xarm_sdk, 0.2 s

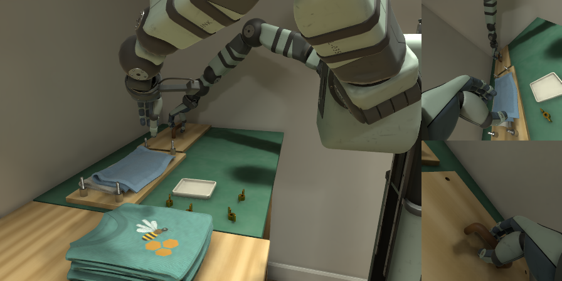R 640 -388 35, 1 -1 -100, 100 -3 1, 22, tips 13 22 104, 18 55 105, 4 57 105, -11 56 102. L 479 157 205, 10 -19 -98, -42 88 -22, 34, tips 12 -16 104, 17 -63 106, 3 -63 105, -11 -64 102. Base. Camera 198 735 378, 25 -92 -31, -97 -26 -1
right.set_servo_cartesian([639.6, -388.2, 35.0, 179.5, 0.8, 88.5])
right.set_gripper_position(228)
right.move_thumb(12.9, 21.7, 104.5)
right.move_index(17.7, 55.1, 105.5)
right.move_middle(3.7, 56.8, 105.0)
right.move_ring(-10.7, 55.6, 102.1)
left.set_servo_cartesian([479.4, 157.4, 204.6, -167.5, 0.6, -154.4])
left.set_gripper_position(362)
left.move_thumb(12.2, -16.1, 104.4)
left.move_index(17.3, -62.8, 105.6)
left.move_middle(3.3, -63.2, 105.4)
left.move_ring(-10.7, -63.9, 102.4)
base.move(0.0, 0.0, 0.0)

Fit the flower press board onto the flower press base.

right.set_servo_cartesian([639.5, -388.3, 35.0, 179.5, 0.8, 88.5])
right.set_gripper_position(143)
right.move_thumb(12.9, 25.7, 104.5)
right.move_index(17.7, 49.0, 105.5)
right.move_middle(3.7, 52.8, 105.0)
right.move_ring(-10.7, 50.6, 102.1)
left.set_servo_cartesian([479.4, 157.5, 204.6, -167.5, 0.6, -154.4])
left.set_gripper_position(366)
left.move_thumb(12.3, -15.8, 104.4)
left.move_index(17.2, -62.9, 105.6)
left.move_middle(3.4, -63.7, 105.4)
left.move_ring(-10.6, -64.0, 102.3)
base.move(0.1, 0.0, 0.0)
